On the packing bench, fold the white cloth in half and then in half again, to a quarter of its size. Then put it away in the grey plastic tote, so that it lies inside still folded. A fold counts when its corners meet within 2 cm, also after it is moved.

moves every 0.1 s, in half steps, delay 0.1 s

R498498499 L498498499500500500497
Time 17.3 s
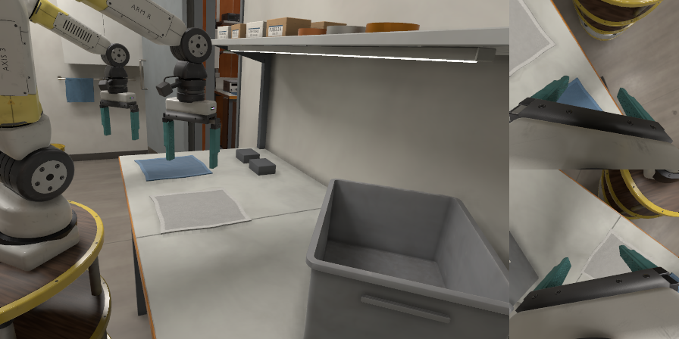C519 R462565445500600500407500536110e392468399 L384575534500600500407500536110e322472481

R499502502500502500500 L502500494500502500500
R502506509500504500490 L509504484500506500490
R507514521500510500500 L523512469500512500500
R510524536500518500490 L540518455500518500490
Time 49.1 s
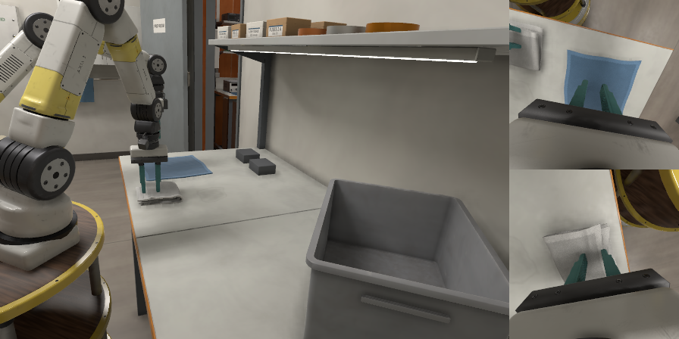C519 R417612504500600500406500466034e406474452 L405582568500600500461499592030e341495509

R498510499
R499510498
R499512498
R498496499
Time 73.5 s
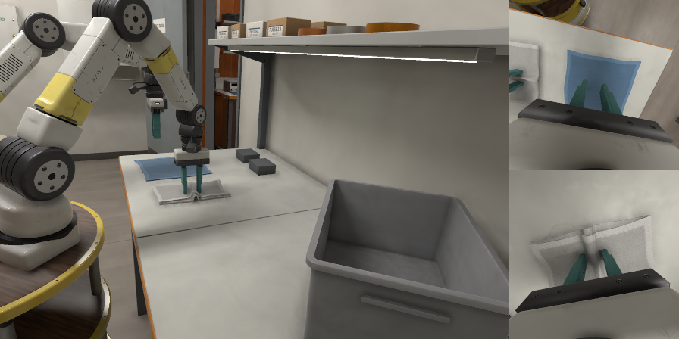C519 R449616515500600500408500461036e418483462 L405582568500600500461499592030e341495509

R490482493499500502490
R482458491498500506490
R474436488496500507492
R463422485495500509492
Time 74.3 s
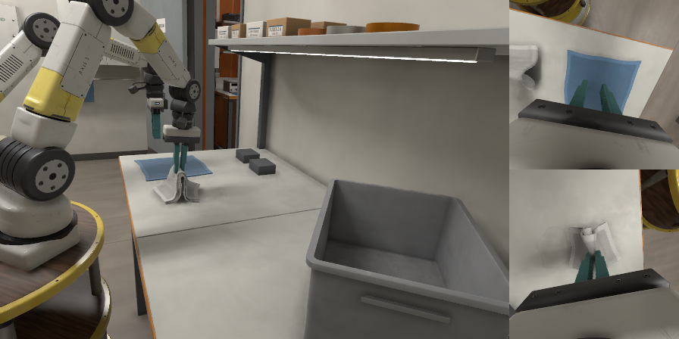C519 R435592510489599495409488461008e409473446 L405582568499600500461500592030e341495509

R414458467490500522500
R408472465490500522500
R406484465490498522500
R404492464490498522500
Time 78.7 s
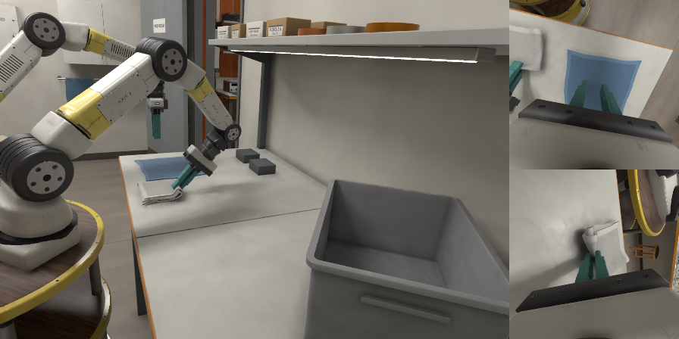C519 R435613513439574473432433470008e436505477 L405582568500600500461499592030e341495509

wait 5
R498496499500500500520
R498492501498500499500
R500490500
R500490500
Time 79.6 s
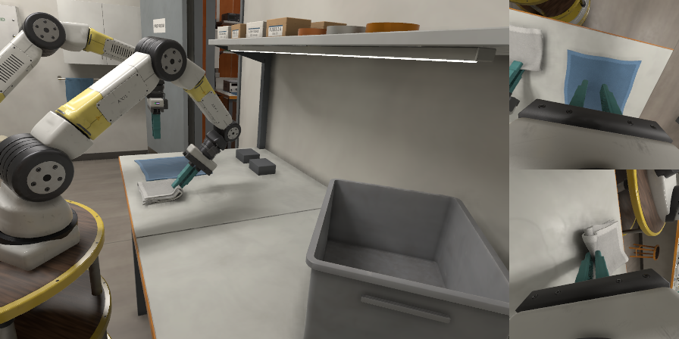C519 R435612513439574472432433470028e435505477 L405582568499600500461499592030e341495509

R502488501
R504486501
R504482501503500497500
R500476500505500491500
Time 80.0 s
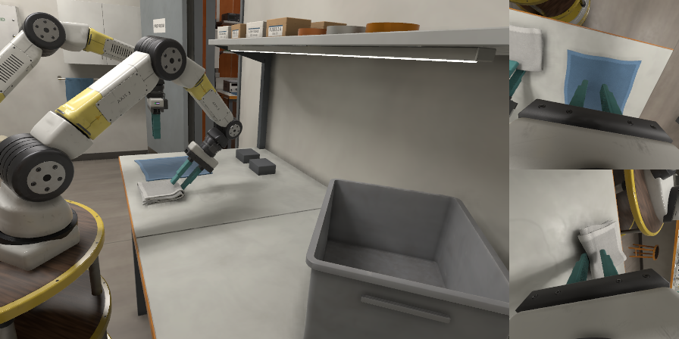C519 R436609514440575473431434470028e435504476 L405582568499600500461499592030e341495509

R494462498507500483500
R492450498510500478504
R487462496512498472500
R483482493513498468509
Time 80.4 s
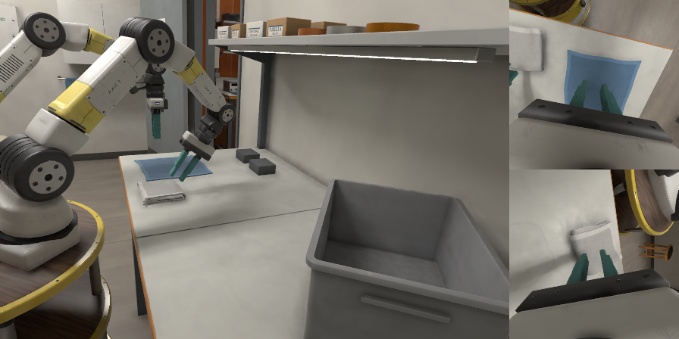C519 R435601513453585479422448465028e426491468 L405582567499600500461499592030e341495509

R477494491516500467500
R474498490516500467513
R472500488514500467500
R474502488514500467505
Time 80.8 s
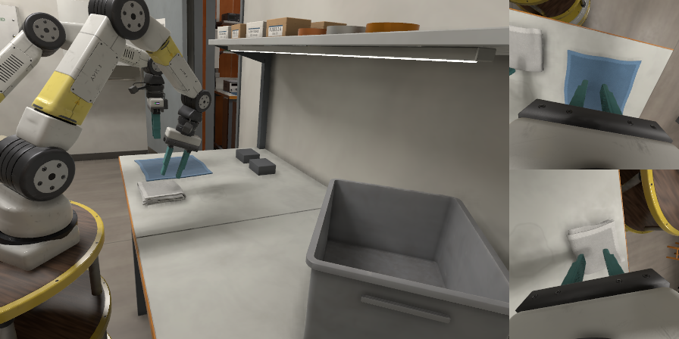C519 R430600512476596489412473461041e414479458 L405582568499600500461500592030e341495509

R476504491516500467500
R476508491515500469500
R470520487510500478500
R465532486506500487500
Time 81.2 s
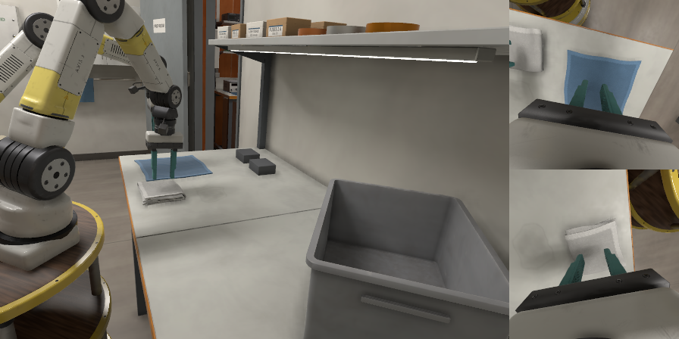C519 R424603510497600499409497459046e405473450 L405582568499600500461500592030e341495509

R473532486502500494500
R484524491
R491512495
hold
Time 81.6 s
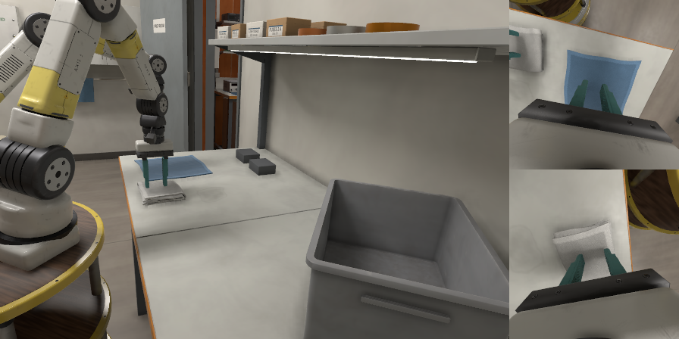C519 R420609508500600500409500459046e404474452 L405582568499600500461499592030e341495509

R499498498
hold
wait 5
R501502498
R499506498
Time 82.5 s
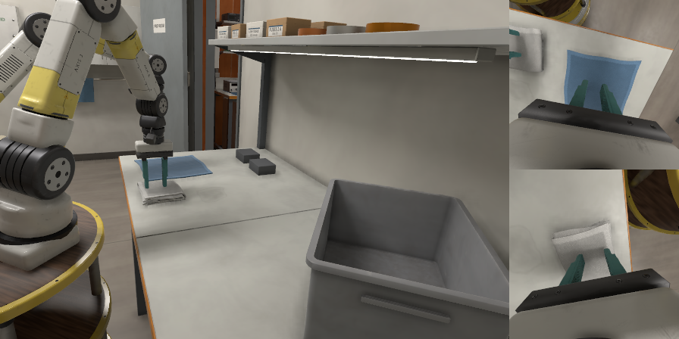C519 R420609508500600500409500459046e404474453 L405582568500600500461499592030e341495509

R497510497
R497510497
R499510498
R498510499
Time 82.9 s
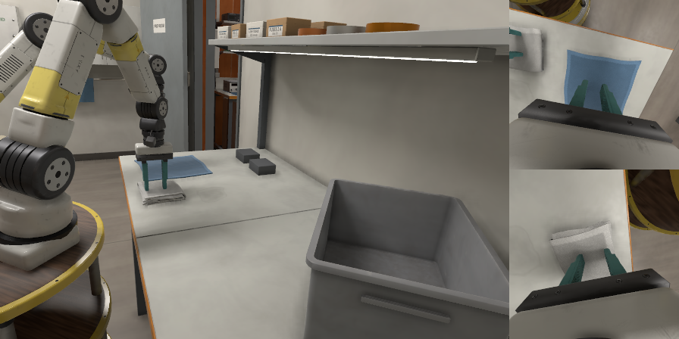C519 R420611508500600500409500459046e404474454 L405582568500600500461499592030e341495509

R496510499
R497508497
R499508498
R500510500
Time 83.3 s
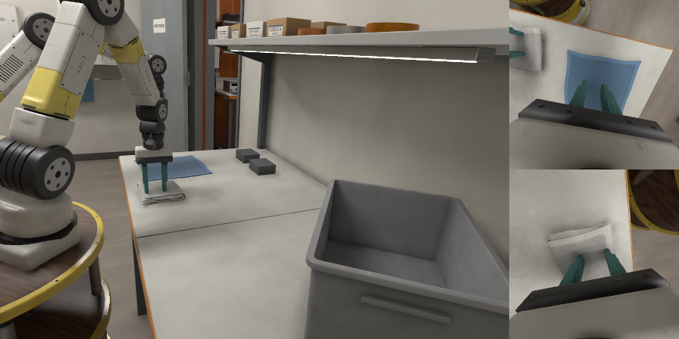C519 R420613508500600500409500459046e404475456 L405582568500600500461499592030e341495509

R498512499
R499512498
R499496498
hold
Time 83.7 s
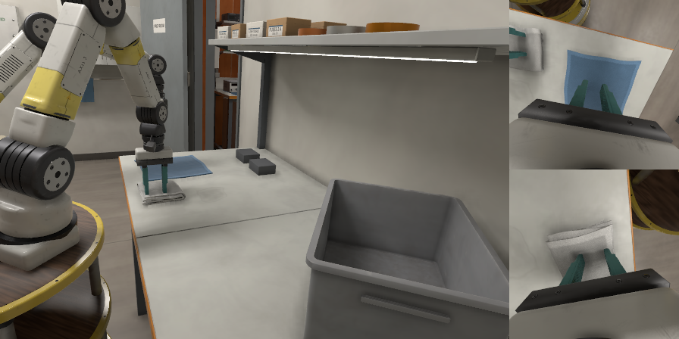C519 R420614508500600500409500459046e405475456 L405582568500600500461499592030e341495509

hold
hold
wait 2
R499506498500500500490
R499508498502500501490
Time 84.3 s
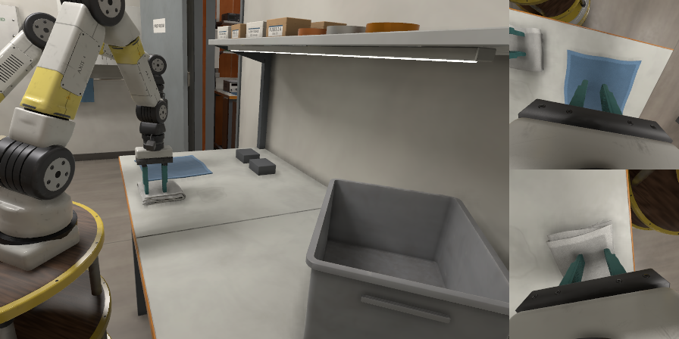C519 R420614508500600500409500459046e405475456 L405582568500600500461499592030e341495509

R497506497500500500490
R496506499
R497506497500500500500
R499504496500500500490
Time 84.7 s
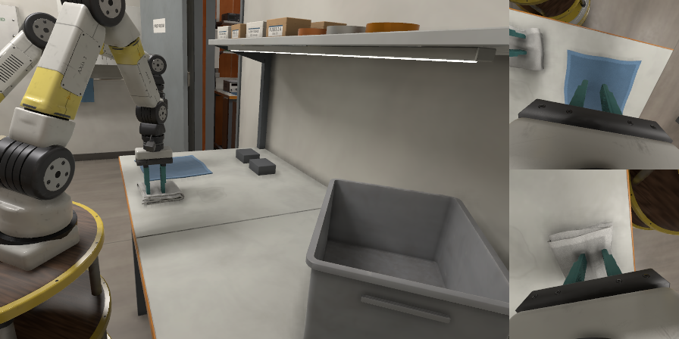C519 R420614508500600500409500459036e405475456 L405582568500600500461499592030e341495509

R499504498500500500490
R496506499500500500490
R497504497500500500490
R499502496500500500490
R499492498
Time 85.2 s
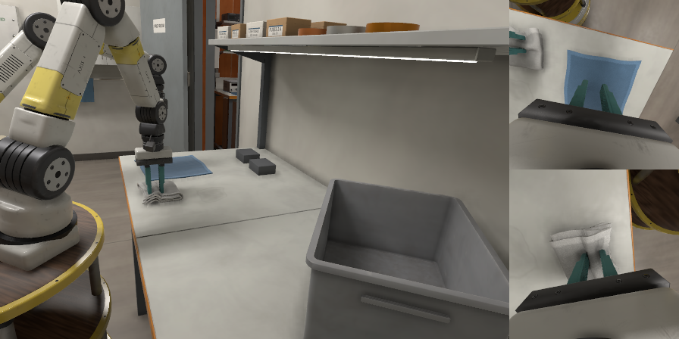C519 R420614508500600501409500459027e404475456 L405582568500600500461499592030e341495509

R499476498
R499450498500500500491
R499422496500500500491
R507404491500500500491
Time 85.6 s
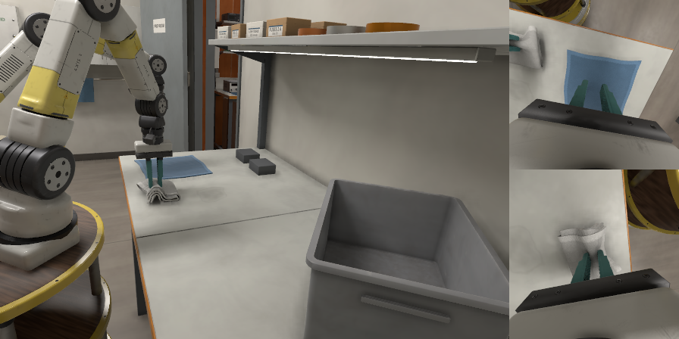C519 R420604507500600501409500459018e403472448 L405582568499600500461500592030e341495509

R515396484501498498500
R524398476504492495500
R530402469505486491493
R537404465505484489493
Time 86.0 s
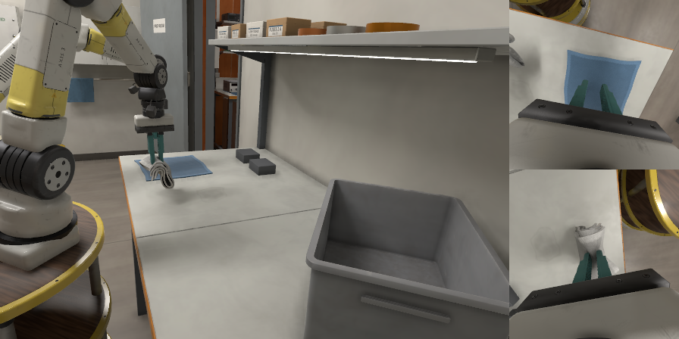C519 R425581502504600503411505454013e400467428 L405582568499600500461500592030e341495509

R540408462505484489494
R543412458505484489494
R548414458507484490494
R553422453507486490500
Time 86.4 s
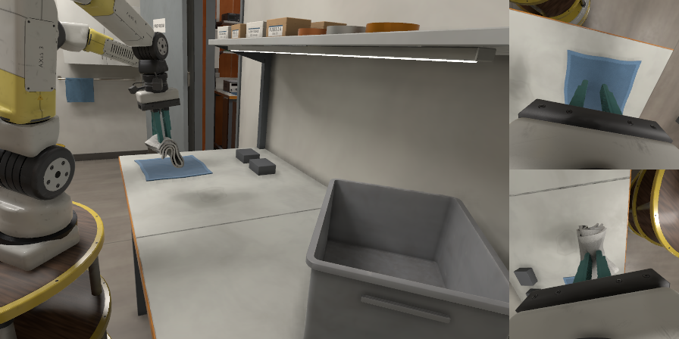C519 R435561494511599509418514445012e396467409 L405582568499600500461500592030e341495510

R560432444505486489500
R568446438503486488500
R573460434503486488500
R576476430503488488500
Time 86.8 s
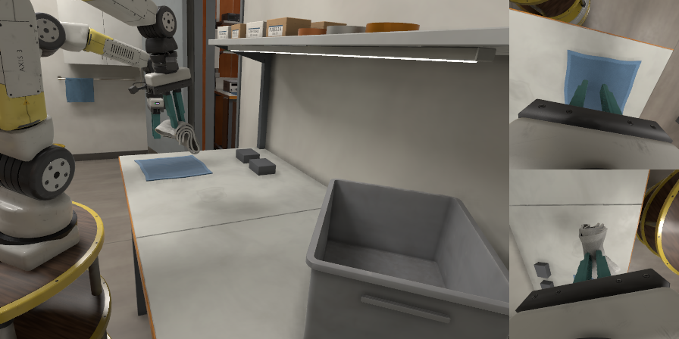C519 R450549480517598515425522438012e393469396 L405582568499600500461500592030e341495510

R577488428503490488500
R577496428501490490500
R579498429501490490500
R579498429503490490500e506508479
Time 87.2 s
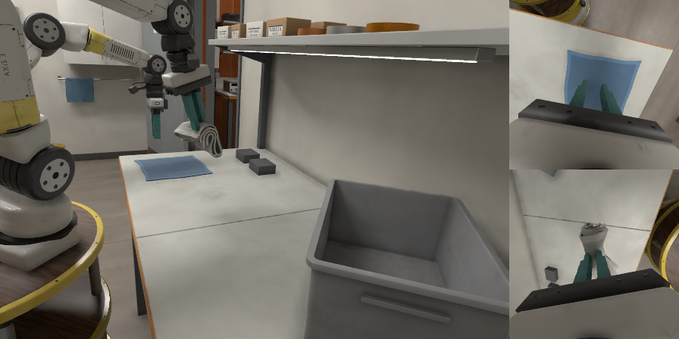C519 R468548464522596518431528433012e392470390 L405582568500600500461499592030e341495510

R579498427503490490500e510508480
R579498427501490490500
R579498429501492490500
R577498428503492488500
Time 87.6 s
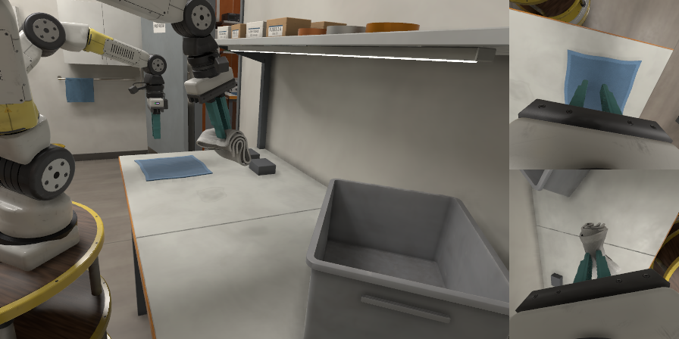C519 R486548448526594521438533429012e394472387 L405582568500600500461499592030e341495510

R577498427503490488500
R577496428501490490500
R579496429501490490500
R579498429503492490500
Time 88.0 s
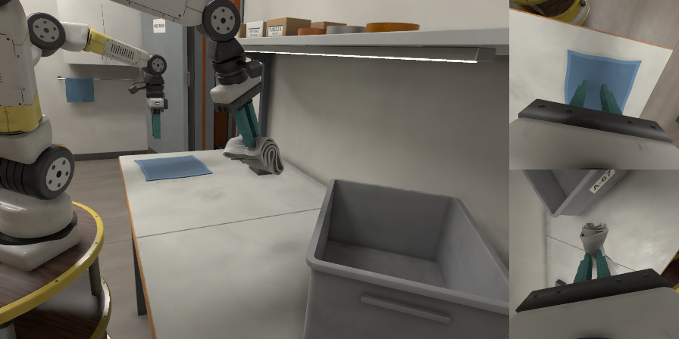C519 R503548432531592524445538425012e400473385 L405582568500600500461499592030e341495510

R579498427503492490500
R579496427501490490500
R579496429501490490500
R577498428503492490500
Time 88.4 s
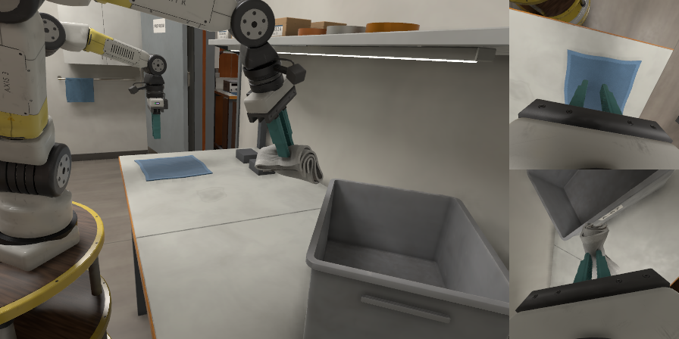C519 R521548416534590528453542423012e412480377 L405582567500600500461499592030e341495510

R577498427503492488500
R577498427501490488500
R579498429501490490500
R579498429503492490500
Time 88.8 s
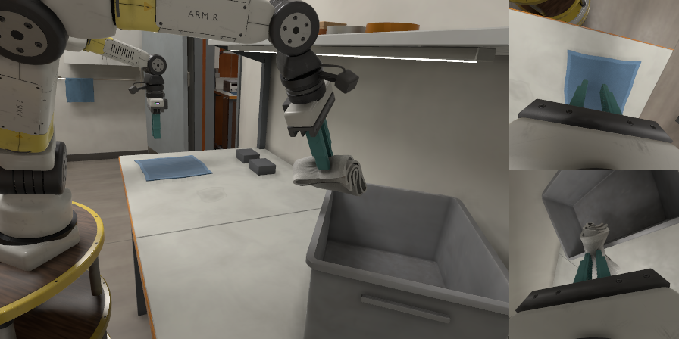C519 R539548400538587532461547421012e426494367 L405582568500600500461499592030e341495510

R577498428503492490500
R571498435501492490500
R562498445500494492500
R543496458500496494500
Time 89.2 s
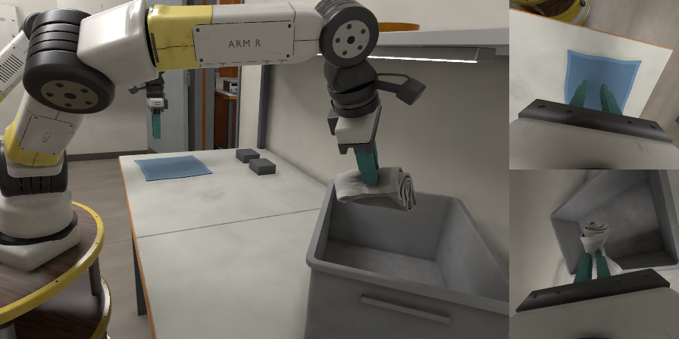C519 R555548386541584535468550419012e441509365 L405582568500600500461499592030e341495510

R524496474501496496500
R510496486
R501498496
hold
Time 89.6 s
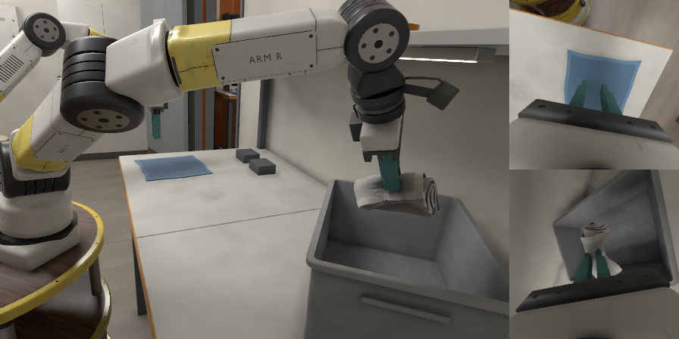C519 R559548383541584536469550419012e446513366 L405582568500600500461499592030e341495510

R496496499499498498500
hold
hold
hold
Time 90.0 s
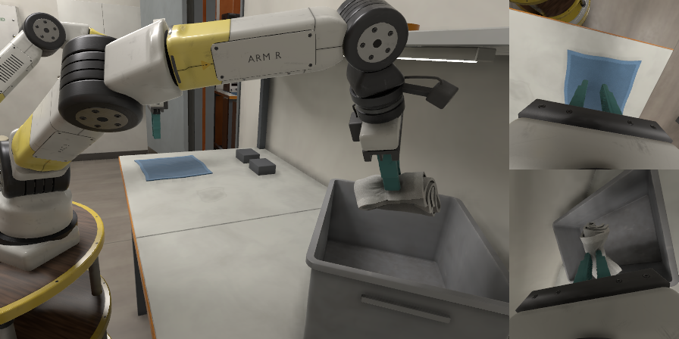C519 R559548383542584536470550419012e445512366 L405582568499600500461499592030e341495510

hold
hold
hold
R499508504
R502520509498498499500
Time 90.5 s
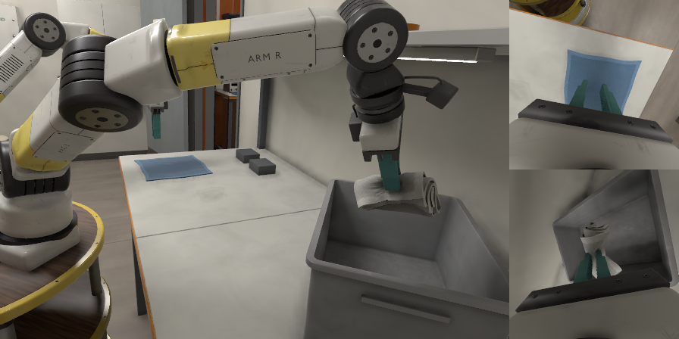C519 R559548383542584536470550419012e445513366 L405582568499600500461499592030e341495510

R508540515495500503500
R512556522492500506500e525510522
R516570530490500507500
R518576532488500507500
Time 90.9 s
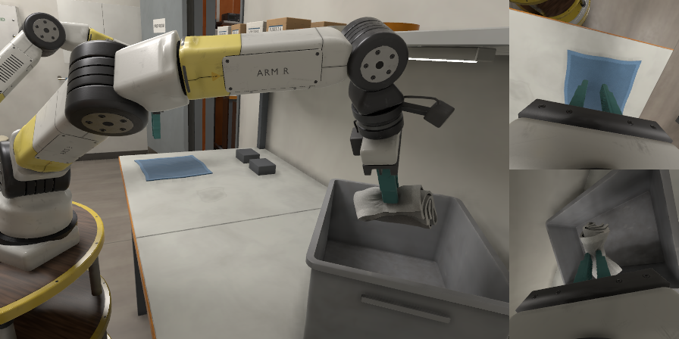C519 R562559387538587532468545417012e449515369 L405582568499600500461499592030e341495510

R516580532487500509500
R518580532487500509500
R518580532487500509500
R516578530487500509500
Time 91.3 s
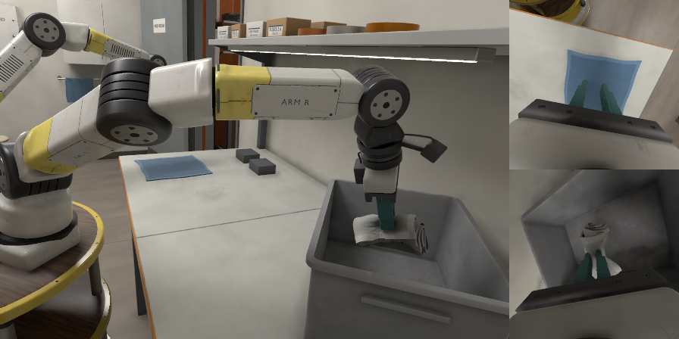C519 R567577395532592524465535413011e458522375 L405582568500600500461499592030e341495510

R515574527485500508500
R512570522485500508500
R502560501488500507500
R488548476490500507500
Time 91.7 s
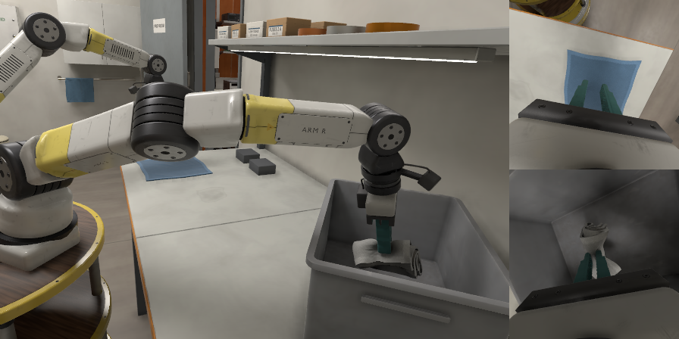C519 R570594400526595515463524410011e465530382 L405582568499600500461499592030e341495510

R479536458489502509500
R476528452489502509500
R476520447489500509500
R472518444489500509500
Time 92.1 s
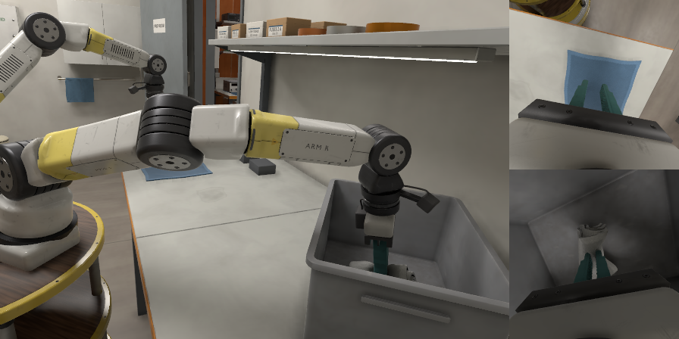C519 R567602391520598508461515409011e465532380 L405582568499600500461499592030e341495510

R476524447489502509500
R477530456490502507500
R486528475493500504500
R493522488
